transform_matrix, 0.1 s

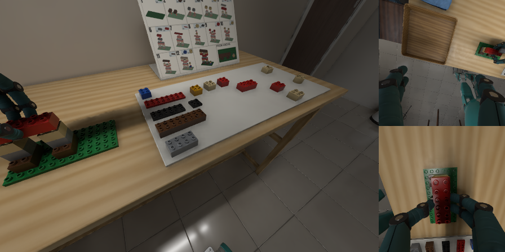R 472 83 848, 1 -1 -100, 98 -21 2, 25, tips 0 -21 144, 12 21 146, -12 21 146. L 441 400 1124, 0 0 -100, 0 -100 0, 126, tips 0 75 145, 12 -74 147, -12 -74 147. Base. Head -39 46. Camera 169 -51 1000, 54 -44 -72, -63 -78 0
right matrix: 0.207 0.978 0.013 0.472 0.978 -0.206 -0.015 0.083 -0.012 0.016 -1.000 0.848; gripper: 0.025; thumb: 0.000 -0.021 0.144; index: 0.012 0.021 0.146; middle: -0.012 0.021 0.146
left matrix: 1.000 0.001 0.004 0.441 0.001 -1.000 -0.001 0.400 0.004 0.001 -1.000 1.124; gripper: 0.126; thumb: 0.000 0.075 0.145; index: 0.012 -0.074 0.147; middle: -0.012 -0.074 0.147
base: 0.000 0.000 0.000
head: -0.679 0.798

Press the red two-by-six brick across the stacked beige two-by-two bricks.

right matrix: 0.206 0.978 0.013 0.471 0.978 -0.206 -0.015 0.081 -0.012 0.016 -1.000 0.839; gripper: 0.010; thumb: 0.000 0.006 0.132; index: 0.012 0.001 0.139; middle: -0.012 0.000 0.138
head: -0.677 0.798
